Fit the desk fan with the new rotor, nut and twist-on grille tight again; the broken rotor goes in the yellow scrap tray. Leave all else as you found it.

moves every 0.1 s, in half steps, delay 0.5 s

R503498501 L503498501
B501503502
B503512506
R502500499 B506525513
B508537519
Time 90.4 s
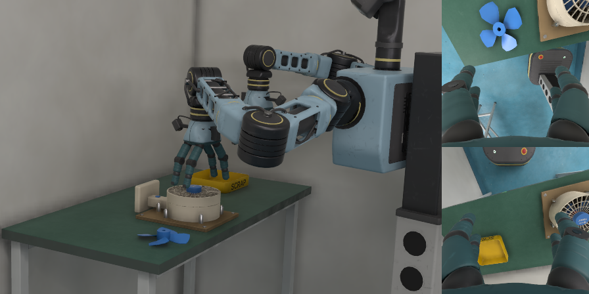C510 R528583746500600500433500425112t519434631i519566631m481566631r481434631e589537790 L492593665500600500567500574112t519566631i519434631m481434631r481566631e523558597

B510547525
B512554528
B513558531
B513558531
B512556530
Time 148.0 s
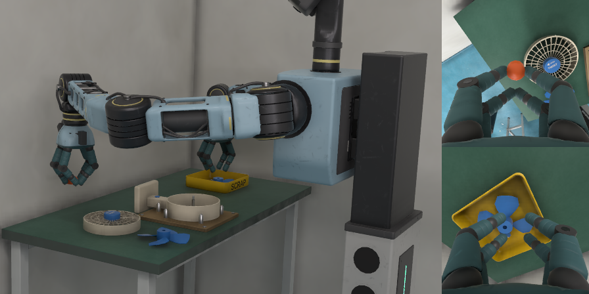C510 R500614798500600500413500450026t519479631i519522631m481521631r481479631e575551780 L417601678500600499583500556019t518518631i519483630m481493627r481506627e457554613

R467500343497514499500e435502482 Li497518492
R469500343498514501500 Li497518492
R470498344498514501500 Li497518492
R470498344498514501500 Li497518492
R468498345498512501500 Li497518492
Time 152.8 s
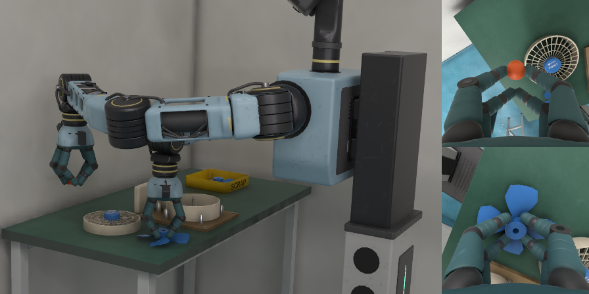C510 R471627669500600499401500488010t519488631i519514631m481513631r481487631e520562727 L417601678500600499583500556019t519518631i519483630m481493627r481506627e457554613

R515388533t500507497i500486495m500488495r500514494 Li497518492
R525396570 Li497518492
R535420602i500489496m500490496 Li497518492
R544454629e549476614 Li497518493
R549478642 Li497518493
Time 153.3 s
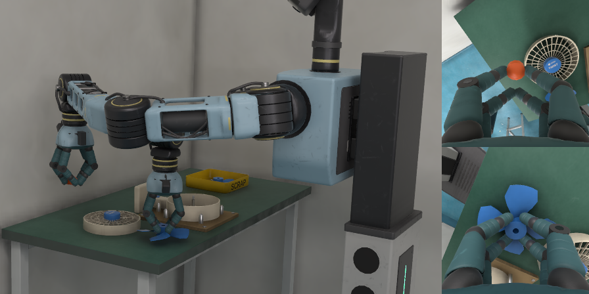C510 R471621669500600499401500488006t519490630i519513630m481511630r481489631e520558729 L417601678500600499583500556019t519518631i519483630m481493627r481506627e457554613

R551490648 Li497518493
R553498647 Li497518492
R552504639 Li497518492
R546512624 Li497518493
R535522590 Li498518493
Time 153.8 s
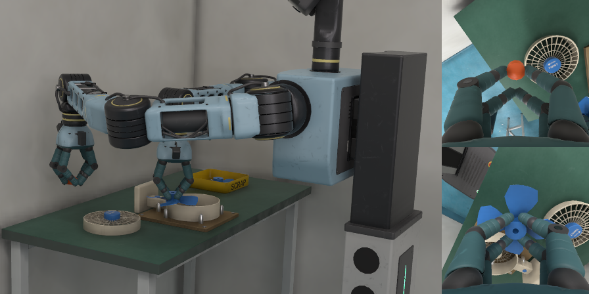C510 R476607685500600499401499488005t519491630i519512630m481510630r481489631e524552742 L417601678500600499583500556019t519518631i519483630m481493627r481506627e457554613

R522530556 Li498518493
R512526525 Li498518493
R506516510502500499500 Li498518493
Li498518493
Li498518493
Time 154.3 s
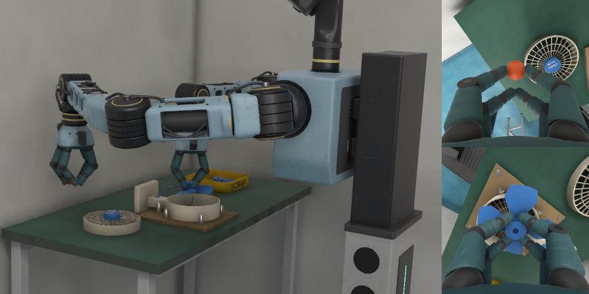C510 R486608713500600498401499488005t519491630i519512630m481510630r481489631e542552765 L417601678500600499583500556019t519518631i519483630m481493627r481506627e457554613

Li498518493
Li498518493
Li498518493
Li498518493m500505498
Li498518493
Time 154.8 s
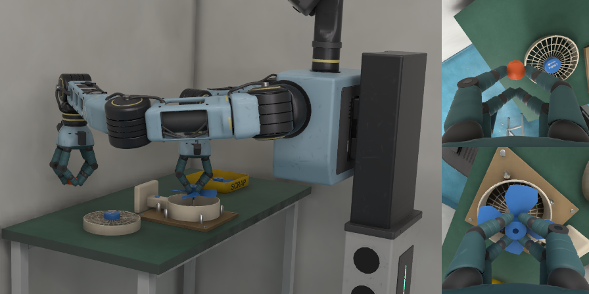C510 R487611716500600499401500488005t519491630i519512630m481510630r481489631e544554767 L417601678500600499583500556019t519518631i519483630m481493627r481506627e457554613

R503500501 Li498518493
Li498518493r500495498
Li498518493
Lt499489496i498518493
Li499518493
Li499517493
Li499518493
R503500501 Li499518493
R503502503501500497500 Li499518493
R505510502 Li499518493
R504518500 Li499518493
R504524500 Li498518493
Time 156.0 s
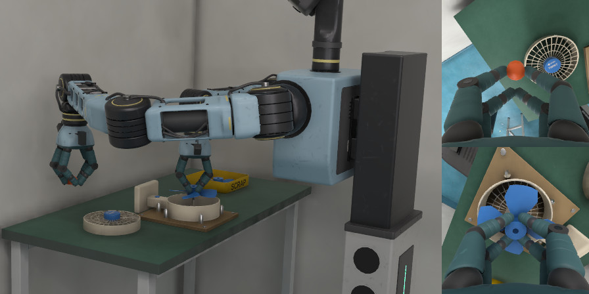C510 R487611716500600499401500488005t519491630i519512630m481510630r481489631e545554767 L417601678500600499583500556019t518518631i519483630m481493627r481506627e457554613

R503526501 Li498518493
R503522501 Li498518493
Li498518493
Li498518493
Li498518493
Li498518493
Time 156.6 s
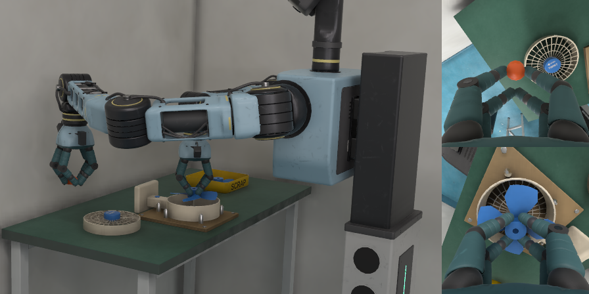C510 R487614717502600500401502488005t519491630i519512630m481510630r481489631e544555767 L417601678500600499583500556019t518518631i519483630m481493627r481506627e457554613

Li498518493
Li498518493
R502504499e497496499 Li498518493
R502514499 Li498518493
R502522499 Li498518493
R502524499 Li498518493
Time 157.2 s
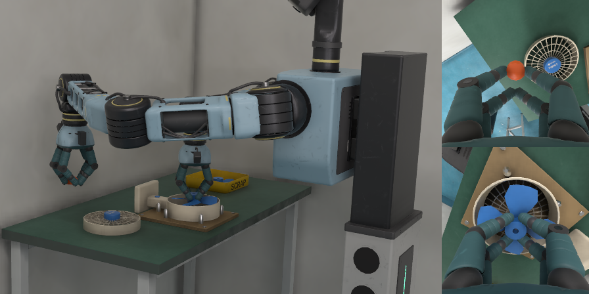C510 R487616717502600500401502488005t519491630i519512630m481510630r481489631e545556767 L417601678500600499583500556019t518518631i519483630m481493627r481506627e457554613

R502520499 Li498518493
Li498518493
Li498518493
Li498518493
Li498518493
Li498518493
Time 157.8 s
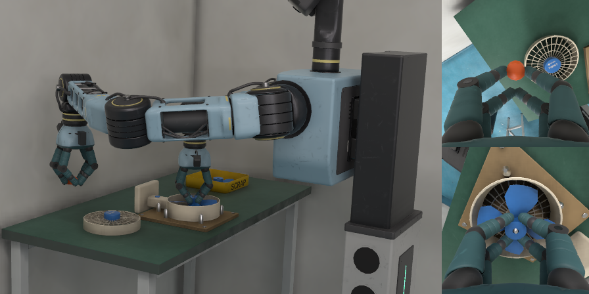C510 R487620717502600500401502488005t519491630i519512630m481510630r481489631e544557766 L417601678500600499583500556019t518518631i519483630m481493627r481506627e457554613

Li498518493
Rt500503499i500494498m500495498r500507497 Li498518493
Rt500501500i500501500m500501500r500501500 L502498499500498500500i498518493
Rt500498500i500502500m500502500r500498500 L515498505i498518493
Rt500496500i500504500m500504500r500496500 L536498516i498518493
R502488499t500490500i500508500m500509500r500491500 L568500532500496500500i498518493
R504466500501500502500t500488500i500509500m500510500r500490500 L597500546500494500500i498518493
R503436507501500504500t500493501i500505500m500506501r500493500 L620498556500490500500i498518493e501506514
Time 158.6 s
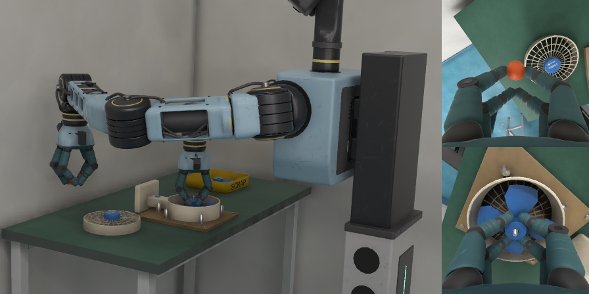C510 R487621717502600500401502488006t519490630i519513631m481511630r481489631e544557766 L417601678500600499583500556019t518518631i519483630m481493627r481506627e457554613

R502408523i500501500r500498500 L633498562500490500500i498518493
R502402549 L639498564500488500500i498518493
R500414582 L639500566500488500500i498518493
R500440610 L639500566501488497500i498518493
R498466627 L639500566501488497500i498518493
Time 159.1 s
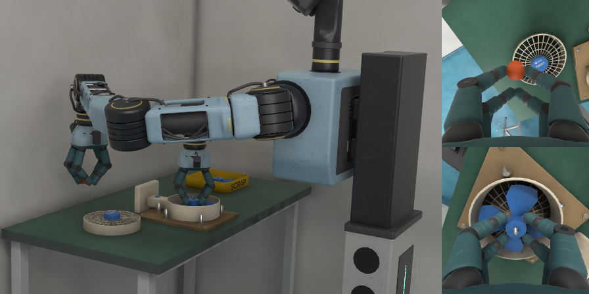C510 R487617717501600500401501488027t519479631i519522631m481521630r481479631e545556767 L429601684500600499581501559019t518518631i519483630m481493627r481506627e458556613

R500484637e555490530 L639498564501488497500i498518493
R500494639e549488526 L639498564500490500500i498518493
R500496639 L639502564500490500500i498518493e524504583
R499498636 L638510562500490500500i497518493
R499498625 L625526557501490497500i497518493
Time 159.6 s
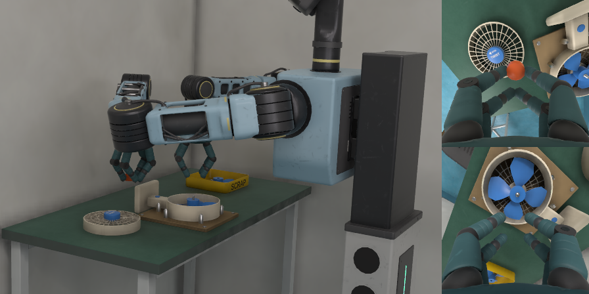C510 R487602732500600500401500488026t519479631i519521631m481521631r481479631e552549772 L456601697499600499576501565019t518518631i519483630m481493627r481506627e459558621

R499500608 L603548544501490497500i497518493
R499500580 L572560530i497518493
L540560515i497518493
R501498519 L519548505i497518493
L506528500i497518493
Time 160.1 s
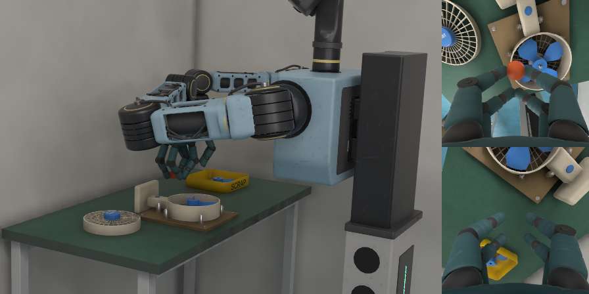C510 R486601756500600500401500488026t519479631i519521631m481521631r481479631e560548776 L479602708499600499572501570019t518518631i519483630m481493627r481506627e462559633

Li497518493
R501498497 Li497518493
Li497518493
Li497518493
Li497518493
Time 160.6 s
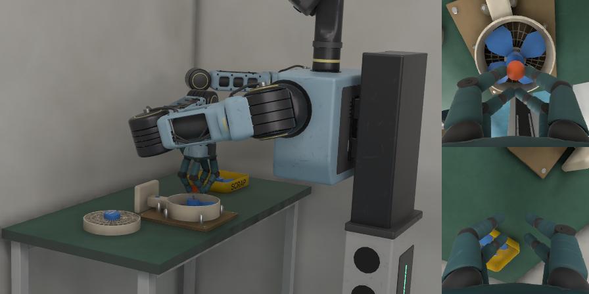C510 R486602769500600500401500488026t519479631i519521631m481521631r481479631e562548777 L491612713500600499569500572019t518518631i519483630m481493627r481506627e467564641

Li497518493
Li497518493
R500498496 L499500496i497518493
R498498494 L498500494i497518493
Li497518493
Li497518493
R501498497 Li497518493
Li497518493
Li497518493
L501500497i497518493
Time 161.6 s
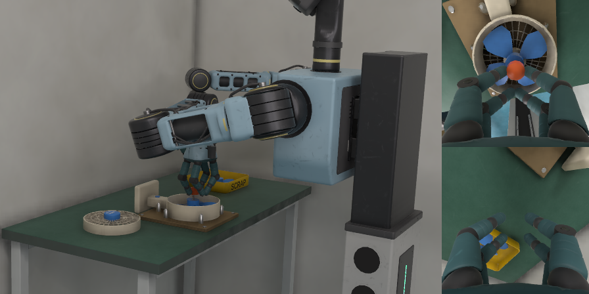C510 R486601769500600500401500488026t519479631i519521631m481521631r481479631e562548777 L491613713500600499569500572019t518518631i519483630m481493627r481506627e467565641

L501506497501500502500t501489497i497518493
L501512497i497518493
L501516497i497518493
L501516497i497517493
L501512497t500490496i497516493m500504498r500496498
Lt500491497i497515494m500503499r500497499
L500502496502510499500i497515494m500502499r500498499
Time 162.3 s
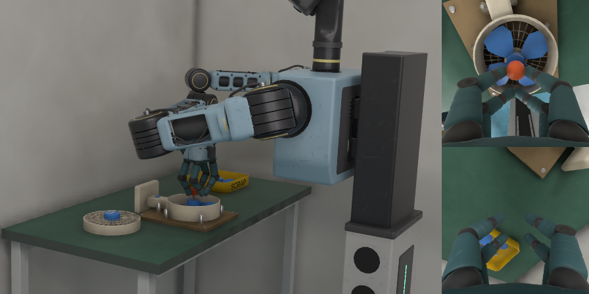C510 R486601769500600500401500488026t519479631i519521631m481521631r481479631e562548777 L491613713500600499569500572019t519518631i519483630m481493627r481506627e467566641

L498500494502524499500i497516494m500503499r500497499
L495500493500548500500i497516494
L490500491500572500500i497516494e492482495
L486500491501602502500i497516494
L480500493500628500500i497515494
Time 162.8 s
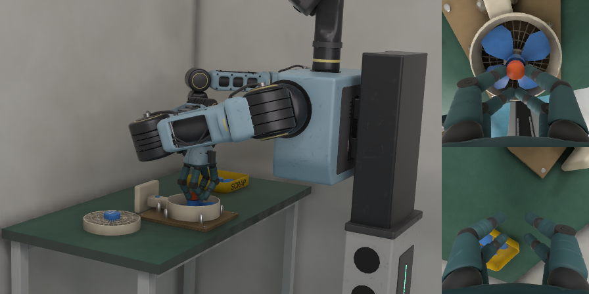C510 R486601769500600500401500488026t519479631i519521631m481521631r481479631e562548777 L491616713500600500569501572020t519518631i519482631m481493627r481506627e467567641

L477500496500646500500i497515495m500503499
L475498501500654500500i497515495r500498499
L476498505500658500500i498515495
L478500511501658502500i498515495m500502499e498480505
L481500516501658502500t499492498i498514495e501476513
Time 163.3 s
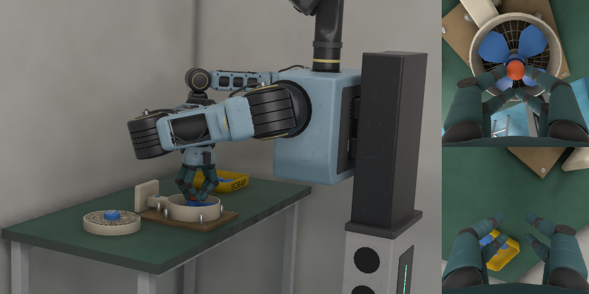C510 R486601769500600500401500488026t519479631i519521631m481521631r481479631e562548777 L489616712500600500589500546020t519518631i519482631m481493628r481506627e466565639

L486500518501658502500i498514495r500498499
L489500521498660501500i498513495
L494500524498660501500i498513495m500501499r500499499
L500500523498660501500t500492498i498512496
L507500523500660500500i498512496e510484526
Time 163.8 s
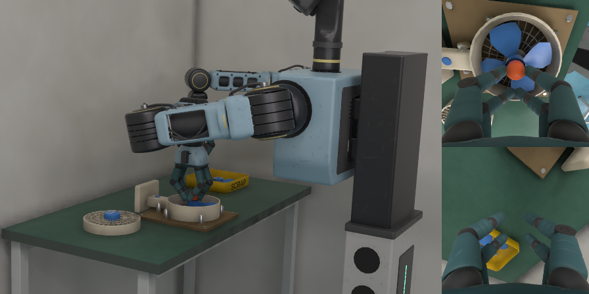C510 R486601769500600500401500488026t519479631i519521631m481521631r481479631e562548777 L484616713500600500581500441020t519518631i519482631m481493628r481506628e464561639

L511500522501660502500i498512496m500501500r500499500
L516498519502658499500t500491497i498513495
L521500515500658500500i498513495
L524500512500658500500i498513495
L524500506500660500500t500492497i498512495e508492514
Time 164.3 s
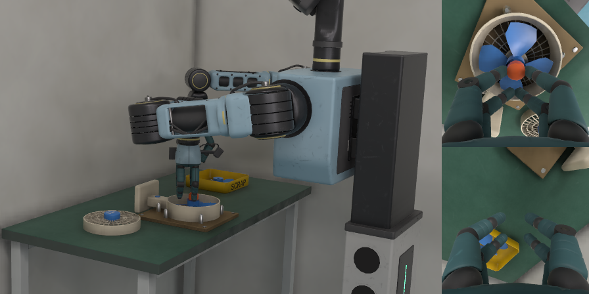C510 R486601769500600500401500488026t519479631i519521631m481521631r481479631e562548777 L483616717500600499499499400020t518519631i519483631m481492627r481506627e466558642

L526500501500660500500i498512495e505492507
L526500494500660500500i498512495e501488504
L524500491500658500500t500490497i498515494m500504498r500496498
L522498485500658500500t500489497i498517494m500505498r500495498
L521498481500658500500i498517493m500506497r500494497
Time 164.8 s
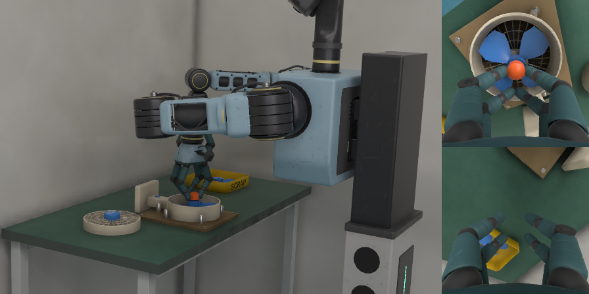C510 R486601769500600500401500488026t519479631i519521631m481521631r481479631e562548777 L486616721500600500408499461020t519519631i519483631m481492628r481507628e468556647

L515498477500658500500i498517493
L511500474500656500500i498517494m500504498r500496498e490490487
L506500476500640500500t500491497i498515494m500503499r500497499
L503500480500616500500i498515495m500502499r500498499
L501500485500576500500t500492497i498514495r500499499
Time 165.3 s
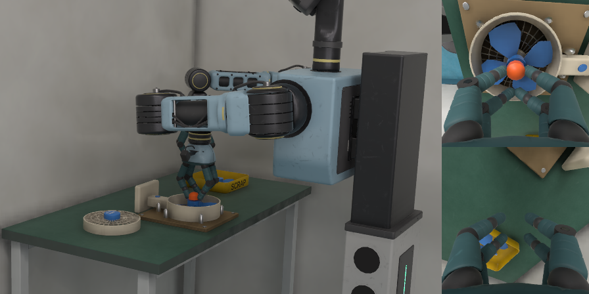C510 R486601769500600500401500488026t519479631i519521631m481521631r481479631e562548777 L490617720499600500415500553020t519518631i519483630m481493628r481506627e468555647

L501500491500542500500i498514495m500501499
Li498513495
Lt500491497i498515494m500503499r500497499
Lt500490497i498517493m500505498r500495498
Lt500489496i498519492m500506497r500494497
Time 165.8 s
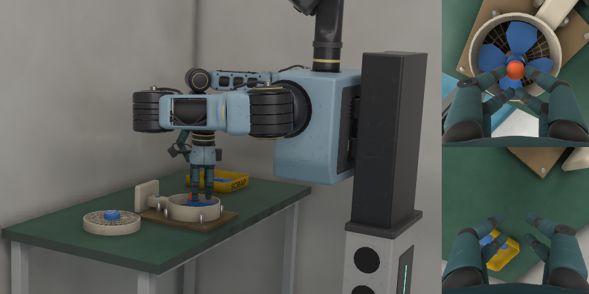C510 R486601769500600500401500488026t519479631i519521631m481521631r481479631e562548777 L492617716499600500503500600020t519518631i519482631m481493628r481506627e466553644

Lt500492497i498514495m500504498r500496498
Lt500497499i499505498m500501499r500499499
L501498497500496500500t500501500i500499500m500498500r500502500
L501498502500480500500t500503500i500497500m500496500r500504500
L500498506500454500500t500505500i500495500m500495501r500505501
L500500511500416500500t500509500i500491500m500487503r500514503
L498500516502382499500t500505500i500494500m500486503r500515503e508502516
L495500519502358499500i500497500m500488502r500513502e510506515
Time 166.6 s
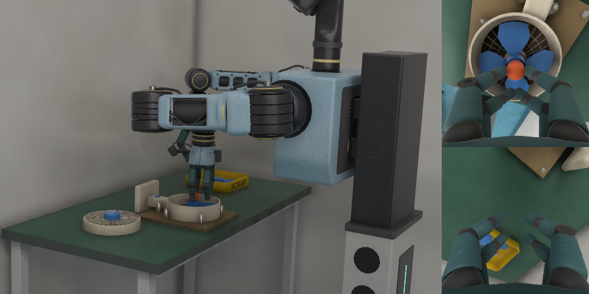C510 R486601769500600500401500488026t519479631i519521631m481521631r481479631e562548777 L492617716499600500515500599020t519518631i519482631m481493627r481506627e466553644

L488498520502348499500m500492501r500508501e510506513
L485498517502344499500m500496501e509510512
L481500512500342500500r500503501e506506510
L477500507500340500500
L475498503500340500500m500499500
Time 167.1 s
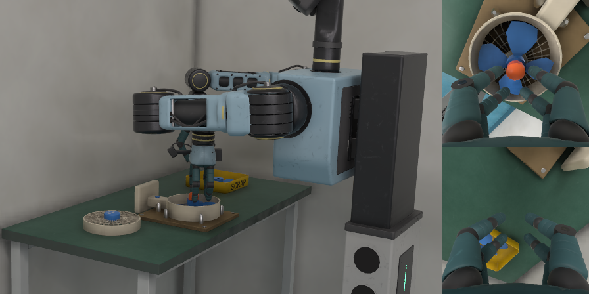C510 R486601769500600500401500488026t519479631i519521631m481521631r481479631e562548777 L492617718499600500471500596037t519527631i519474631m481480630r481520630e467554646

L476496499502340499500
L476498494502342499500
L478500487502342499500e494506490
L480500482500342500500
L483498479500340500500
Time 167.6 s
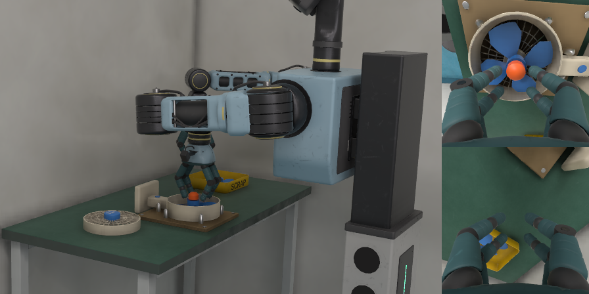C510 R486601769500600500401500488026t519479631i519521631m481521631r481479631e562548777 L489617721500600500406500533037t519527631i519473631m481474631r481526631e468555647

L486498475500340500500
L492498473500340500500
L498500473500340500500e491512478
L504500473502342499500e491512476
L509500473502342499500e492510479
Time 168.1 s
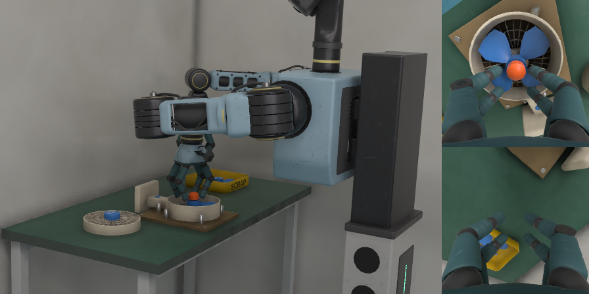C510 R486601769500600500401500488026t519479631i519521631m481521631r481479631e562548777 L484617720500600500432500426037t519527631i519473631m481473631r481527631e467557645

L514500475500342500500
L517500478500344500500
L517498483500360500500
L516498487500384500500
L512500491500424500500
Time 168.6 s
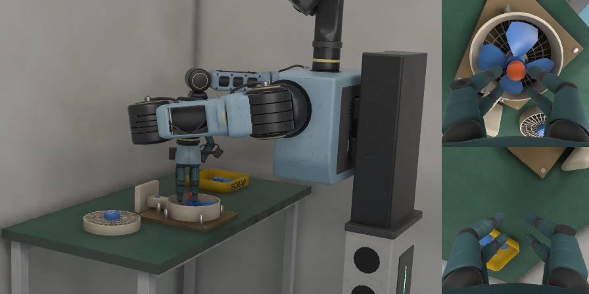C510 R486601769500600500401500488026t519479631i519521631m481521631r481479631e562548777 L483616715499600500531500405037t519527631i519473631m481473631r481527631e465559640

L507500495500458500500
hold
hold
hold
hold
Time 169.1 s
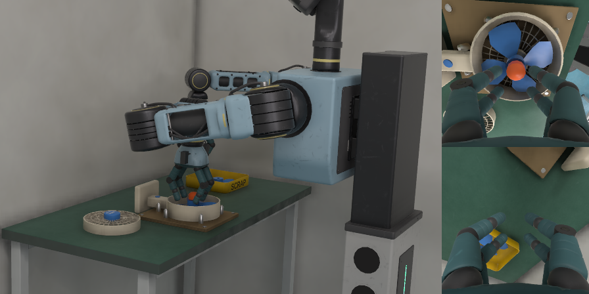C510 R486601769500600500401500488026t519479631i519521631m481521631r481479631e562548777 L485617712499600500593501463037t519527631i519473631m481473631r481527631e465562638

L504498499502502499500t500495500i500505500m500505500r500494500
L504496499t500498500i500502500m500502500r500497500
Lt500492498i500513497m500513497r500487496
Lt500496500i500504500m500504500r500495500
Li500503501m500503501r500496501
L501498497500504500500t500503501i500497501m500502501r500499501
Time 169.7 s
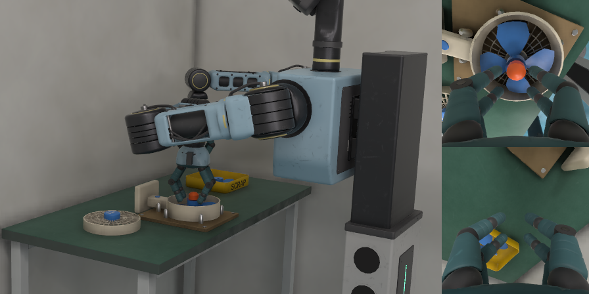C510 R486601769500600500401500488026t519479631i519521631m481521631r481479631e562548777 L486617712499600500598500481037t519526631i519474631m481474631r481526631e465563638

L497498499500524500500t500498499i500504499m500503499r500497499
L494500500500552500500t500489497i500517494m500516494r500484494e497490499
L489500504500590500500t500481492i500528487m500526487r500474487
L484500508502622499500t500481492i500530485m500526487r500474486
L484498515502644499500t500480492i500531484m500518490r500482490
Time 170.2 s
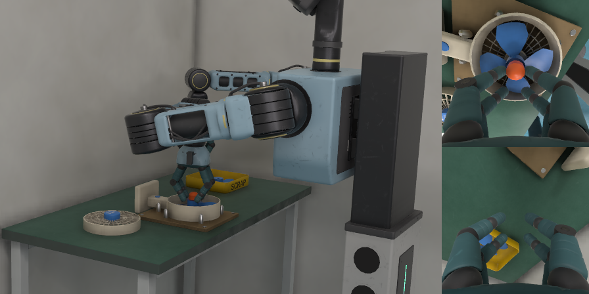C510 R486601769500600500401500488026t519479631i519521631m481521631r481479631e562548777 L486616712500600500598500480024t519520631i519480631m481481631r481518631e465563638

L488498518500654500500t500481492e502482512
L491498521501658502500e505480519
L496498523501658502500i500530485m500516491r500484490e508478525
L500498523501658502500t500482493i500529486r500484491
L507498523501658502500i500528486m500515492r500485491
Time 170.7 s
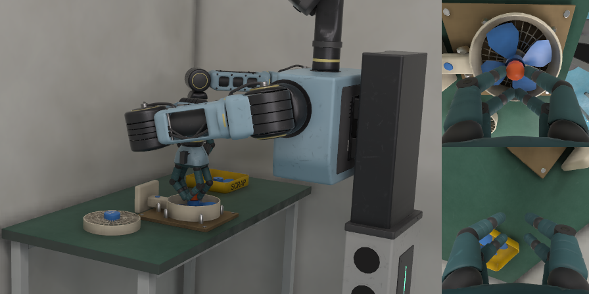C510 R486601769500600500401500488026t519479631i519521631m481521631r481479631e562548777 L485616712500600500584500445019t519517629i519482630m481494626r481505626e464561638

L512498521503660501500
L516498519502660499500t500483493i500527487m500514492r500486492
L521498515500660500500i500526488m500514493e511488522
L523498510501658502500t500483494r500487493
L526498505501658502500m500513493
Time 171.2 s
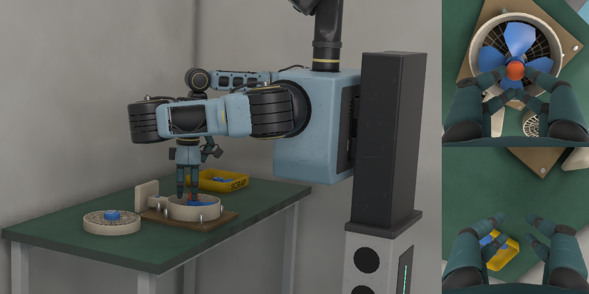C510 R486601769500600500401500488026t519479631i519521631m481521631r481479631e562548777 L483617717500600500485500401019t519517630i519482630m481494626r481505626e466557643

L528498500501658502500
L526498496501660502500t500484494i500524489m500512494r500488494
L526498490501660502500i500523490m500511494r500489494e501492502
L524498484500660500500t500485494i500522490e497488497
L521498481500658500500i500522491m500510495r500490495
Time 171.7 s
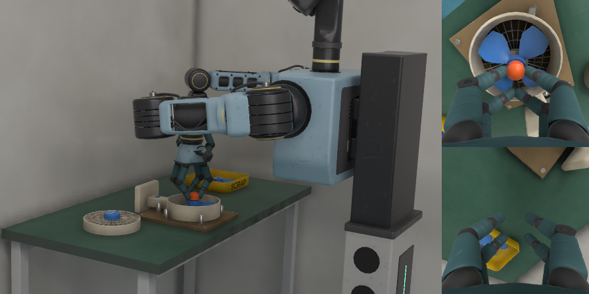C510 R486601769500600500401500488026t519479631i519521631m481521631r481479631e562548777 L486616721500600500406500465019t519518630i519483630m481494627r481505627e467556646

L515498477500658500500
L512498476500656500500
L508500476501640502500t499486495i500522491
L505500479501616502500m500509495e493494488
L501498487500576500500e495490491
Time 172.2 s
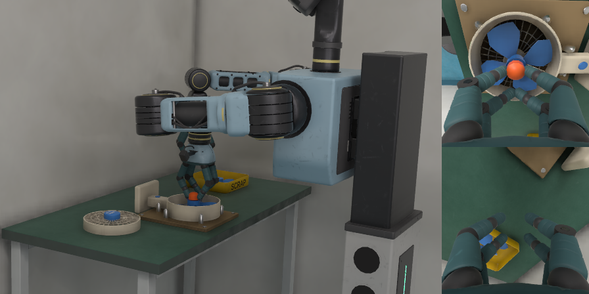C510 R486601769500600500401500488026t519479631i519521631m481521631r481479631e562548777 L491617720500600500423500564019t519518630i519483630m481494627r481505627e467554647

L501498491500542500500e498496494
Le500500500
hold
Li500521491m500509496r500491496
hold
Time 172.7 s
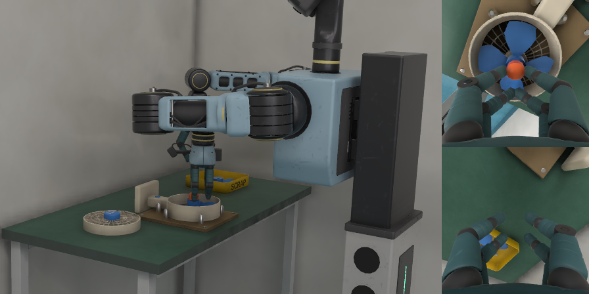C510 R486601769500600500401500488026t519479631i519521631m481521631r481479631e562548777 L492617716500600500506500600019t518518630i519482631m481494627r481505627e466553644

Lt500490497i500516494m500506497r500493497
Lt500497499i500506498m500502499r500498499
L502498499502496499500t500501500i500499500m500499500r500501500
L503498501502478499500t500503500i500497500m500497500r500503500
L502500506502452499500t500505500i500495500m500495500r500505500
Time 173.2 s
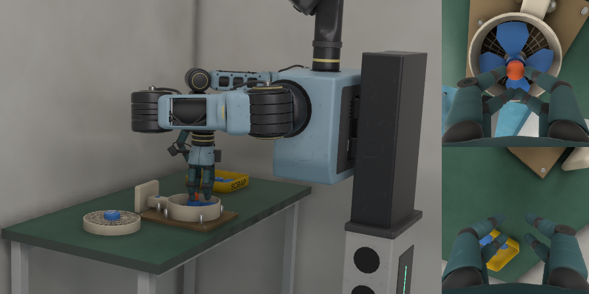C510 R486601769500600500401500488026t519479631i519521631m481521631r481479631e562548777 L492617715500600500519500598019t518518630i519482631m481494627r481505627e466553644

L501500513500414500500t500509500i500492500m500487502r500515502
L496500519500380500500t500506500i500494500m500486503r500516503e511506517
L493498522499356498500t500502500i500497500m500487503r500513503e512506519
L488498520499344498500r500508502e510504515
L483498517499340498500m500495501e508502514
L480498514500338500500
L476500509500338500500r500502500
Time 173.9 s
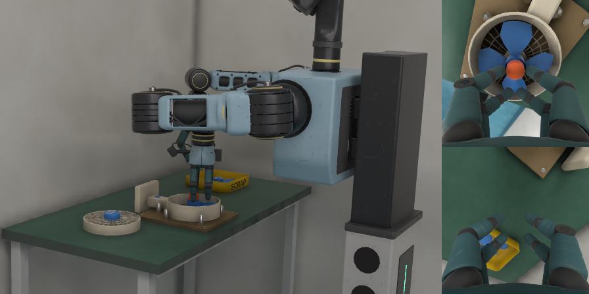C510 R486601769500600500401500488026t519479631i519521631m481521631r481479631e562548777 L492617717500600501491499600035t518526631i519475631m481485628r481515629e467554645

L474498504500338500500
L473500497500338500500
L473500491500338500500e495510487
L477500485499336498500e493504488
L479500480499338498500
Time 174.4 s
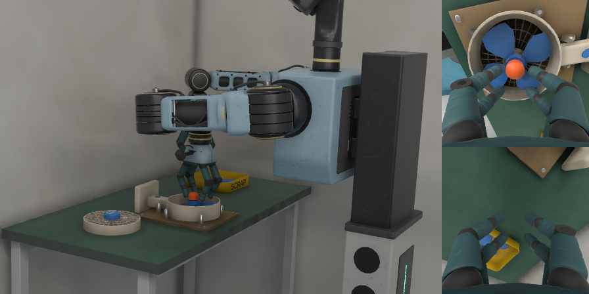C510 R486601769500600500401500488026t519479631i519521631m481521631r481479631e562548777 L489617721500600500410500543037t518526631i519474631m481474631r481525631e468555647

L484498476499338498500
L487498473500338500500
L494498472500338500500
L499500470500338500500e490514474
L506500472499338498500e491510478
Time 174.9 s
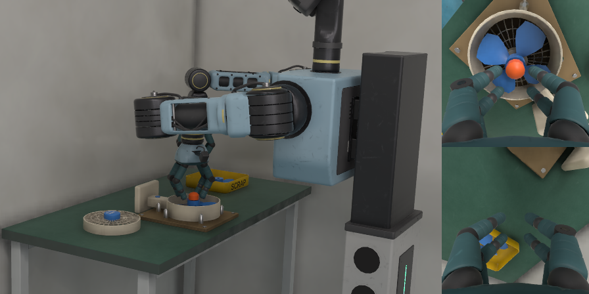C510 R486601769500600500401500488026t519479631i519521631m481521631r481479631e562548777 L484617721500600500420500441037t518526631i519473631m481474631r481527631e467556645

L509500473499338498500
L516500475499338498500
L519500478499340498500
L519498484500358500500
L517498489500382500500
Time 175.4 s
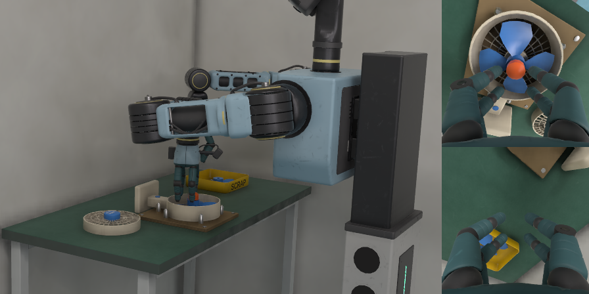C510 R486601769500600500401500488026t519479631i519521631m481521631r481479631e562548777 L482617716500600501514501401037t518526631i519474631m481474631r481527631e465559640

L514500492500422500500
hold
hold
hold
L501498497
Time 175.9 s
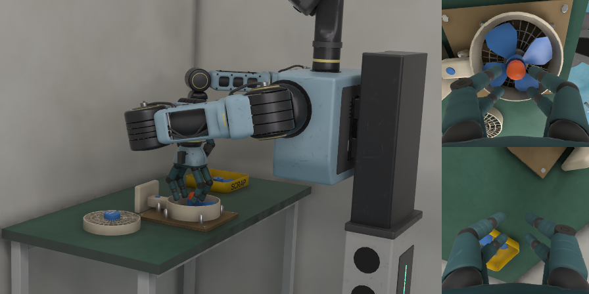C510 R486601769500600500401500488026t519479631i519521631m481521631r481479631e562548777 L485617712500600501592500462037t518526631i519474631m481474631r481527631e464562638

hold
Lt500495500i500506500m500505500r500494500
L502498499t500498501i500503500m500503500r500497500
L504498499t500492499i500513497m500513497r500487497
Lt500496500i500505500m500504500r500495500
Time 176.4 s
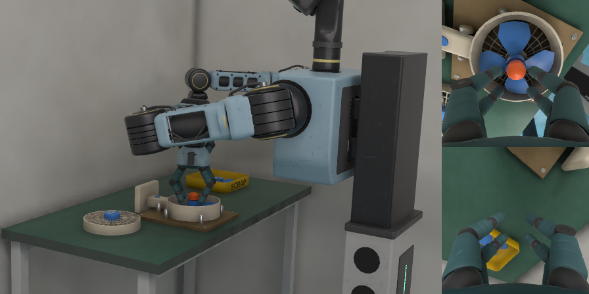C510 R486601769500600500401500488026t519479631i519521631m481521631r481479631e562548777 L487617712500600501599500487037t518526631i519474631m481474631r481527631e465563638

Lt500495500m500503500r500496500
Lt500501500i500499500
L501498497500504500500t500493498i500513496m500511497r500489497e500492504
L497498499500526500500t500485494i500525489m500522490r500478490
L492498501500552500500t500481492i500530485m500527486r500473486
L487498505500592500500m500519489r500481489
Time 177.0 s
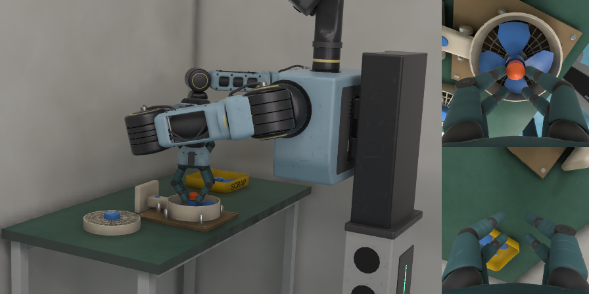C510 R486601769500600500401500488026t519479631i519521631m481521631r481479631e562548777 L487617712500600501599500487023t518520631i519480631m481482630r481518630e465563638

L484498508500624500500t500481492i500530485m500516491r500484491
L484498513500646500500i500529486m500516492r500485492e502484510
L485498517500656500500m500515492e503482514
L489498521500658500500e505480519
L494498524503660501500t500483493i500528487m500514492r500486492e508482525
L500498523503660501500i500527487m500513493r500487493
